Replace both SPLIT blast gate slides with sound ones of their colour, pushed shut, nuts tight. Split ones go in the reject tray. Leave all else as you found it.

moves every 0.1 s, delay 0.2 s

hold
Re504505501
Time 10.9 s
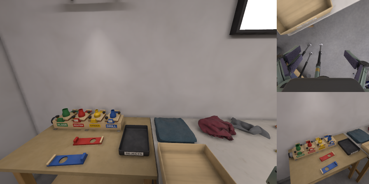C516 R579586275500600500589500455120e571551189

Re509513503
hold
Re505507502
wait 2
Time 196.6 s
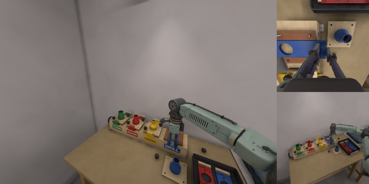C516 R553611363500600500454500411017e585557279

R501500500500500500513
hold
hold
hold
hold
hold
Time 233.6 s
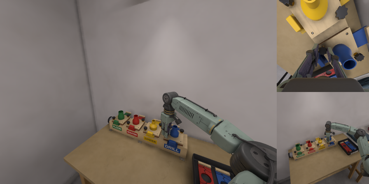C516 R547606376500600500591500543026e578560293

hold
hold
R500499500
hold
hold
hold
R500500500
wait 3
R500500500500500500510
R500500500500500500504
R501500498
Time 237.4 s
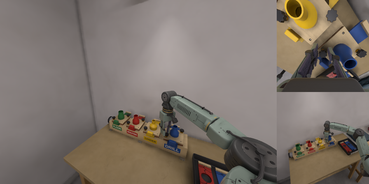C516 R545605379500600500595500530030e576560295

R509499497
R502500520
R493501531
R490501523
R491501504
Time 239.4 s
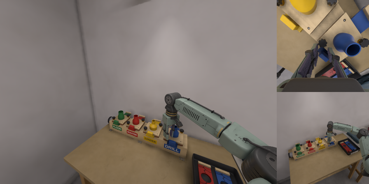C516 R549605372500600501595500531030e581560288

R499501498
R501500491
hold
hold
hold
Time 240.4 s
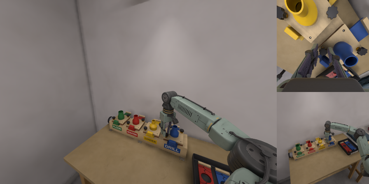C516 R546605378500600500595500530030e576560294

R509500494
R502501517
R494501531
R490500525
R491500506
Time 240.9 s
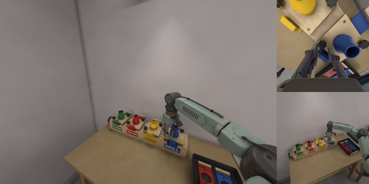C516 R549605373499600500595501531031e580560290

R498500483e510496484
R507500470e518495473
R511500474
R510499492
R502500517
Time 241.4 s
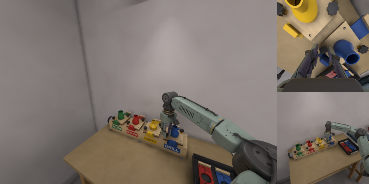C516 R547606374500600501595499530030e579559290

R494501530
R494501521
R498501501500501499487
R501501492
R500500495501500500500
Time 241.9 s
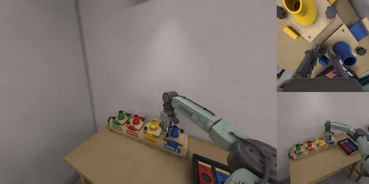C516 R547606378500600499595501531030e577560294

hold
hold
hold
hold
hold
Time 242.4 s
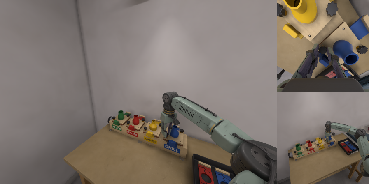C516 R547606376500600500595500530026e578560293

R500501500500503500500
R500501500500522500490e498493499
R500501500500545500500
R500501500500557500500e497488497
R500501500500559500500
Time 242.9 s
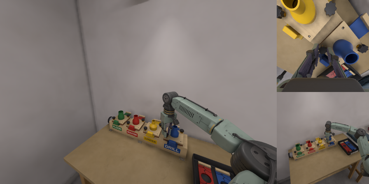C516 R547606376500600500598500520025e578559293

R500501500500560500500e497489497
R500501501500560500500
R500501500500560501500e499498501
R500500501500561501500
R500500501500562500500
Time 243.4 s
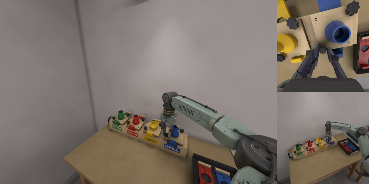C516 R547606376500600500570500429026e576554291

R500500501500557500500e500501501
R500500500501537500500
R500500500501517500500
hold
hold
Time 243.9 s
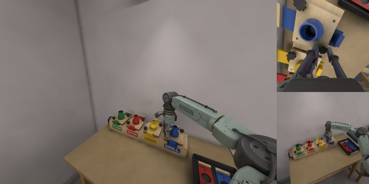C516 R547606376500600500487500401025e576554291

R500500501500502500512
hold
hold
hold
R500498500
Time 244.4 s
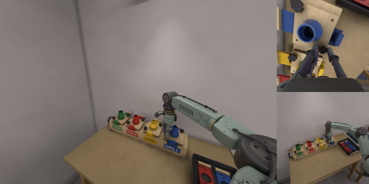C516 R547606376500600500483500401030e576554291

R500491500
R500481499
R500468498
R500459495500502500500
R500461485500506500500
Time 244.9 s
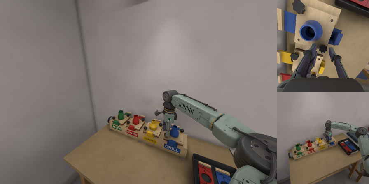C516 R547600376500600500482500402037e575551291

R501471473500510500500
R501486462500513500500e516497472
R501501458499514500500e521505468
R501519462499513500500e521509469
R501532469499511501500e518510472
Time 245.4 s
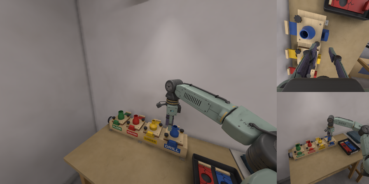C516 R547586366500600501470501405037e577546284

R500543479499508501500
R500547488
R500541495500502500500
R499531498
R500517499
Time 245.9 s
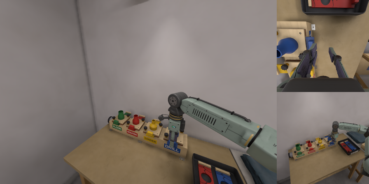C516 R547602352500600500455500411037e586553272

R500506500
hold
hold
R501500502
R502500504
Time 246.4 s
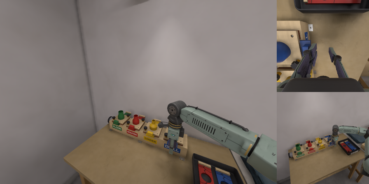C516 R547610352500600500454500411037e588557271

R503500506
R503500507
R504500508e498498504
R504500508
R504499507
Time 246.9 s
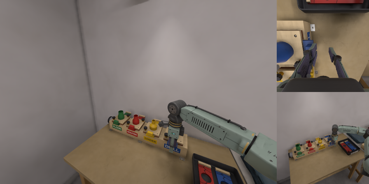C516 R548610354500600500454500411037e587557273

R503500505
R502500503
hold
hold
R499497498
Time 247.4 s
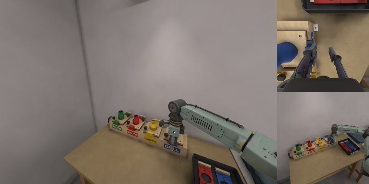C516 R550610357500600500454500411037e587557275

R497492495
R494481488
R491472483500500500540
R489466478500499500540e497481485
R487465475499499500540e497480484
R487465474499500500540e497481483
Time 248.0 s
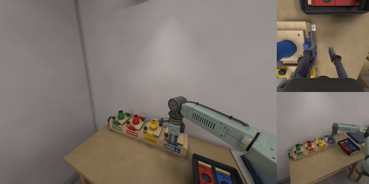C516 R548603353500600501454501411038e587554272

R487464473499500501540e496482483
R487465473499500501540
R487467474499500500540
R489475479500500500540
R492485484500500500534
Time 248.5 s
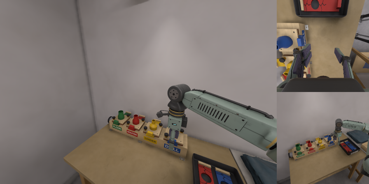C516 R541585339500600500455500411077e585544263

R496494492
hold
R500500500
hold
hold
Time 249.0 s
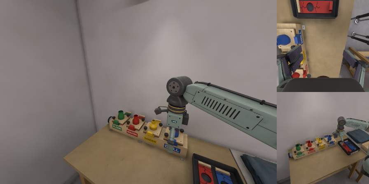C516 R537578333500600501455501411120e584541259

hold
hold
hold
hold
hold
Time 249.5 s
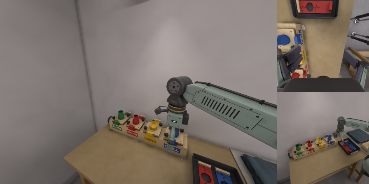C516 R537578333500600500455500411119e584541259

hold
hold
hold
hold
hold
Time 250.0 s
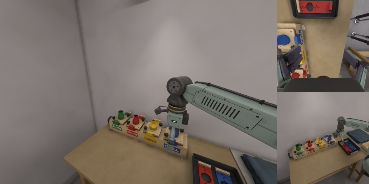C516 R537578333500600500455500411119e584541259

done
